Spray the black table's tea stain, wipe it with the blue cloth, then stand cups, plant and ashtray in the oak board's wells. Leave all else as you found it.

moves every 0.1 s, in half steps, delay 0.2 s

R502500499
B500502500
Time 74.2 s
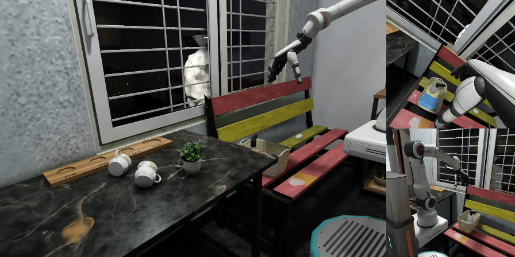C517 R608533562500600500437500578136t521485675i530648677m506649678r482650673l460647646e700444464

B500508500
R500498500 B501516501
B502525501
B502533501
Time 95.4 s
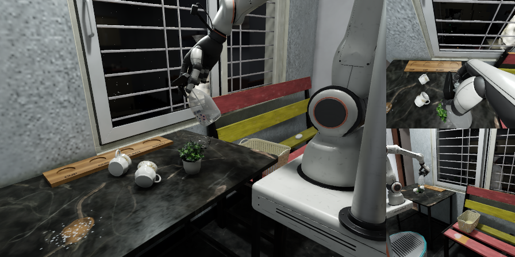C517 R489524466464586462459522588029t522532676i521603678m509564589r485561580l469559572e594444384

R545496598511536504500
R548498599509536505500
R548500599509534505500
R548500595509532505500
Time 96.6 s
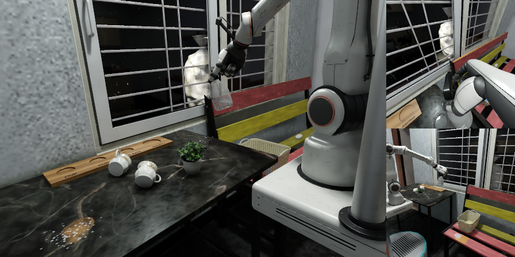C517 R518523532440579513526504596031t521531676i522604678m509564589r485561580l469559572e585443397

R562510591510524507500
R564514587511522506500
R566518586511520504500
R565522584512516501500
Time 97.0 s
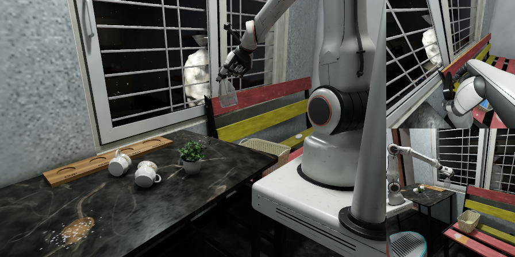C517 R532524555440574530545500589031t521531676i522604678m509564589r485561580l469559572e582445412

R568528585513514499500
R571534582514512496500
R572538579513510494500
R575546576511510495500
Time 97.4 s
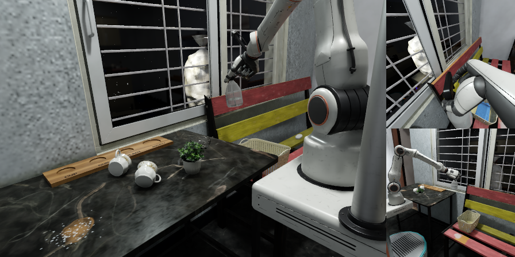C517 R545529574443570542554494584031t521531676i522604678m509564589r485561580l469559572e581448426

R572554570508512498500
R567562564508512503500
R565568560508514507500
R561576556507514510500t502508499
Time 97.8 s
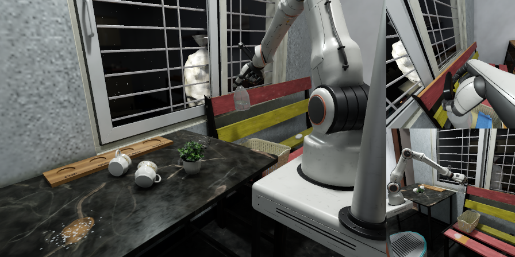C517 R559540591447568551560488579031t521531676i522604678m509564589r485561580l469559572e583456442

R555584552507514510500
R550588545505512511500
R544592539505510511500
R542600534506510513500
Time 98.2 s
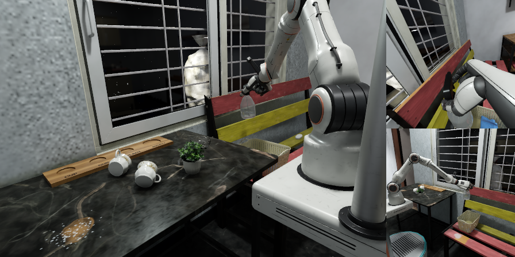C517 R570554603447563557567489574031t522531676i522603678m509564589r485561580l469559572e585464454

R535602528506510513500
R531606523506508513500
R524608518506506513500
R517612512503504512500
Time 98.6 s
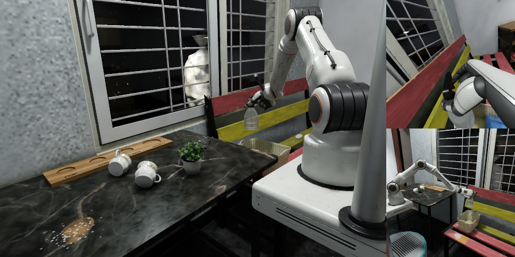C517 R580578612445555563573494568031t522531676i522603678m509564589r485561580l469559572e590484471

R511612506502504510500
R505614502
R501610497502502504500
R500606496
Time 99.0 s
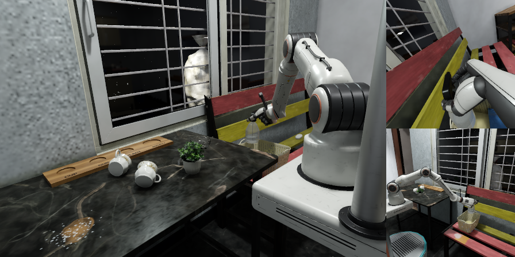C517 R583599616442549565574498567031t522531676i522603678m509564589r485561580l469559572e592498478

R500592496
R498572496
R497552495
R498528496
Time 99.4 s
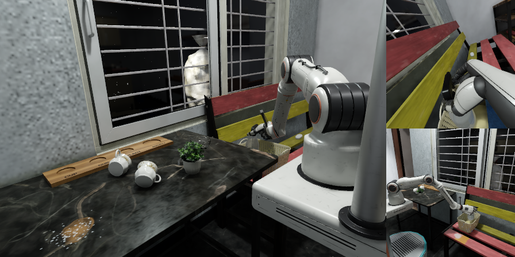C517 R583621616442547566574499567031t522531676i522603678m509564589r485561580l469559572e593517483

R500514496
hold
hold
hold
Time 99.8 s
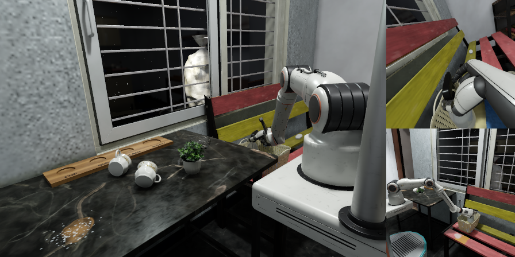C517 R583629615442547566575499567031t522531676i522603678m509564589r485561580l469559572e592524484

hold
hold
R498496496
R497496497
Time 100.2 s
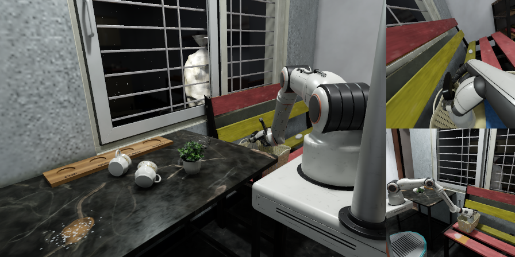C517 R583630615442547566575499566031t522531676i522603678m509564589r485561580l469559572e592524484

R497496497
hold
hold
hold
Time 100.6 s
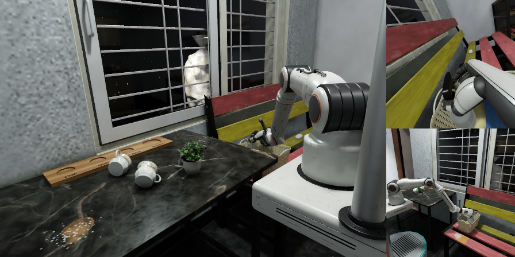C517 R583630615442547566575499566031t522531676i522603678m509564589r485561580l469559572e592523484

R501512497500498496500
R502526495500498491500
R504530494501498493500
R501520497503498497500
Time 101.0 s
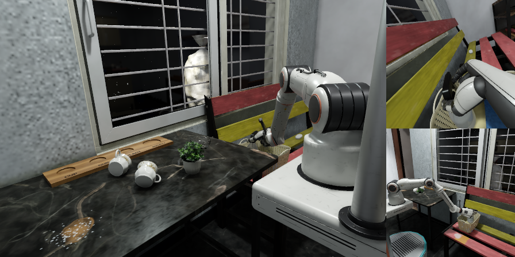C517 R583632615443549566574497567031t522531676i522603678m509564589r485561580l469559572e592526484

R501514497
R499504498
Rt500508499
hold
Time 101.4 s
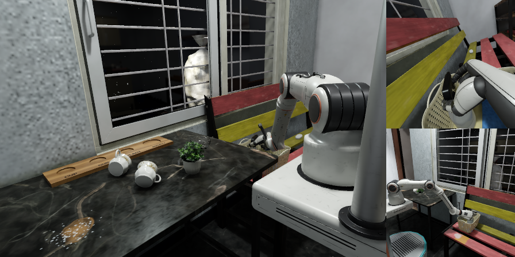C517 R583637615443550566573494568031t522531676i522603678m509564589r485561580l469559572e592530485

hold
R499500498t500504499i500495499
Rt501500500i500500501
R501498497t500499500i500501500
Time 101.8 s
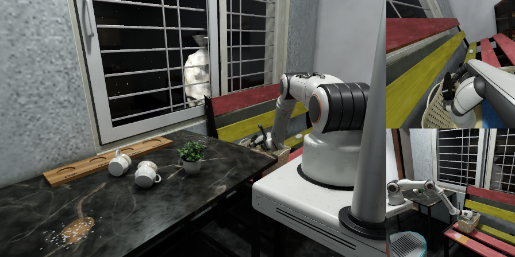C517 R583637615443550566573494568030t522532676i522603678m509564589r485561580l469559572e592530485

Rt500499500i500501500
Rt500498500i500501499
Rt500497500i500502500
Rt500490500i500509500m500499506r500497504l501498503
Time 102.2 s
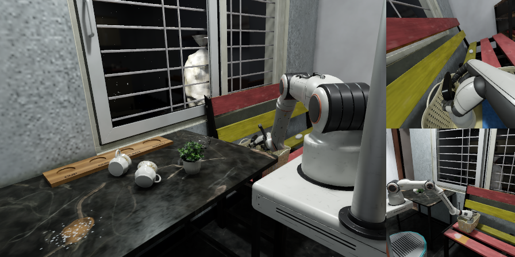C517 R583637615443550566573494568034t522530676i522606678m509564589r485561580l469559572e592530485

Rt500482500i500514500m500499508r500498504l501496505
Rt500486500m500501510r500497509l501498507
Rt500494500m500500509l501499505
Rm500499507r500500505
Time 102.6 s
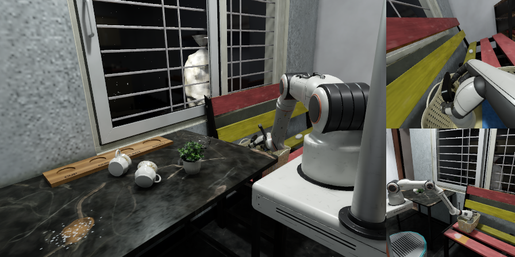C517 R583637615443550566573494568053t522515676i522618678m509562596r486559584l469556576e592530485

Rm500499505r500500503l500500502
Rr500500503l500500502
Rr500500503l501500502
Rr500500502l501500502
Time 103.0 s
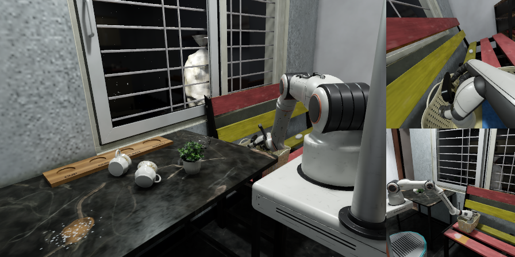C517 R583637615443550566573494568057t522513676i522620678m509562605r486558592l469556582e592530485

Rl501500502
Rr500499501
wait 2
R504490480
R510480465
R515470456502500499500
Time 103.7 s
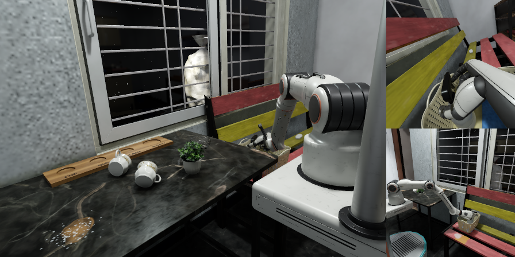C517 R584637613443550566573494568057t522513676i522620678m509562605r486557594l470556584e593529484

R514464454
R512448455
R512432459
R511426466
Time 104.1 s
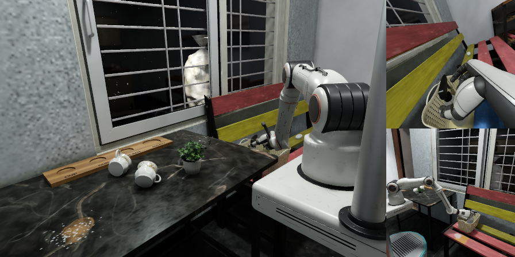C517 R586631605444550566574494567057t522513676i522620678m509562605r486557594l470556584e594520484

R509432472
R506450480
R504470489
R502488495
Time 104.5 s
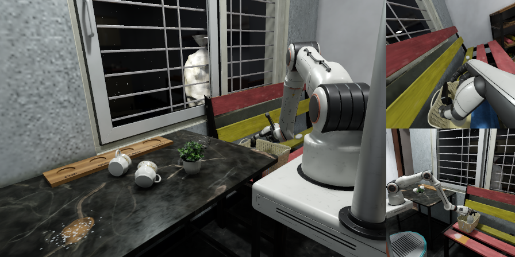C517 R589616598444550566574493567057t522513676i522620678m509562605r486557594l470556584e596503480

R501492497
R499496498
hold
hold
Rt499497501i501504501m499500506
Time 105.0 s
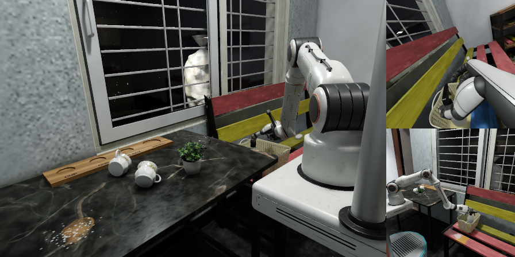C517 R589614597444550566573494568057t522513676i522620678m509562605r486557594l470556584e596500478

Rt499488502i504510502m498502529
Rt500479500i508520500m498531558
Rt500478498i508519499m501576561
Rt500485497i507512499m502572537
Ri504507499m502546511
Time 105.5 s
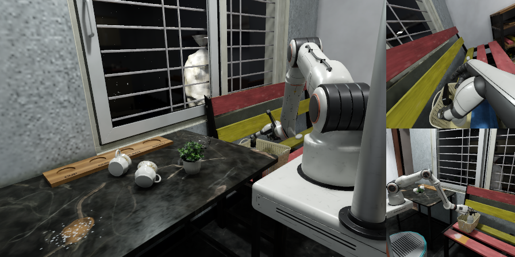C517 R589614597444550566573494568079t521500678i526633679m507568641r486557594l470556584e596500478

Ri502504499m501521500
hold
hold
hold
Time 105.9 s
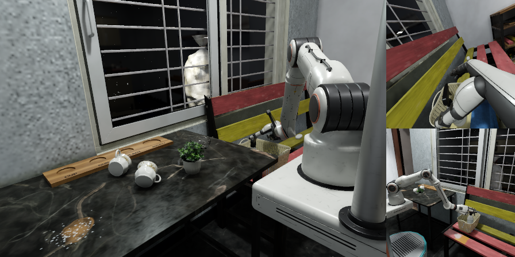C517 R589614597444550566573494568136t521485675i533648677m509646679r486557594l470556584e596500478

hold
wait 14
R502502499490496498500t500509502i500497501m500497500
R505506497480492496500t500515502i500492501m500492500
R508506498477490493500t501517501i500489501m500489500
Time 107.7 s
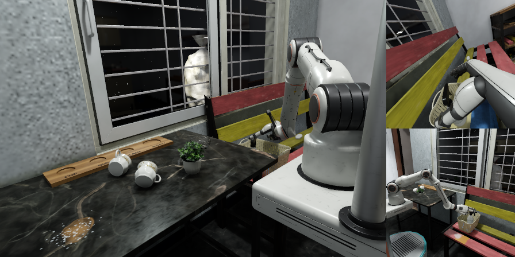C517 R589615597443550565573494568136t521485675i534649677m509649678r486557594l470556584e596500478

R508510494473490490500t501512500i500489500m500489500
R511508495472490487500t500511500i500490500m500488500
R512510492472492482500t500513500i500490500m500488500
R515510493473494479500t500515500i500490500m500488500
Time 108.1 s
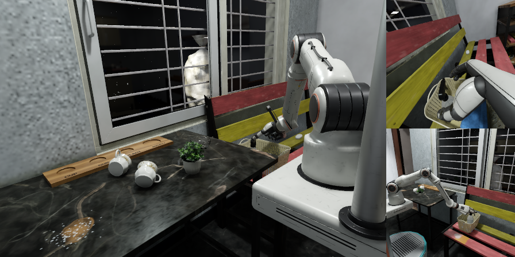C517 R591618596443566548567505574106t522506677i533633678m509634678r486557594l470556584e598496476

R513510494471496480500t500512500i500490500m500488500
R513510494473500479500t500509500i500490500m500488500
R513512494475504479500t500501500i500489500m500488500
R510512493476506480500t500501500i500489500m500495500
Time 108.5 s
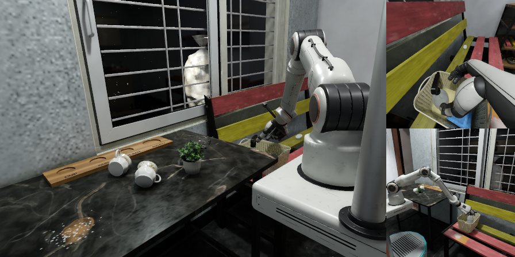C517 R594622594451581533566510574078t521521677i533621678m509619678r486557594l470556584e597494475

R508512494476506480500t500501500i500495500m500495500
R506512495477504478500t500502500i500496500m500496500
R506512495479502474500m500498500
R506512495482502471500t500511499i500492499m500494499r500501497l500500498
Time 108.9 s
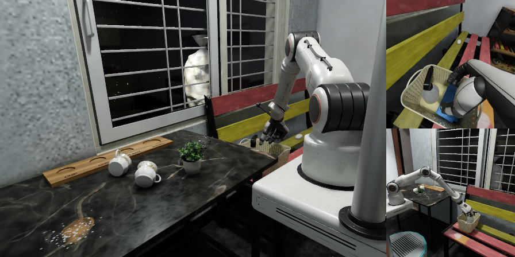C517 R597626592465592518571513570065t522523677i533610678m509610678r486557594l470556584e593495476

R504512494484500470500t500502500i500498500m500498500r500501500l500500501
R502508495487498471500i500501500m500501500r500500501l500500501
R503506497488498475500m500502500
R501504497493500479500t500498500m500501500
